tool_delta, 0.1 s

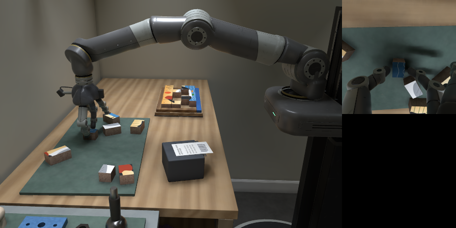R -301 473 1052, 0 100 4, 9 -4 100, 44, tips 0 -35 176, 30 125 157, 0 32 178, -30 125 157. Base. Camera 527, 0 37 93, 100 0 0

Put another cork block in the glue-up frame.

R500499505500500500501t500500500i500499501m500500500r500500500 B500500500
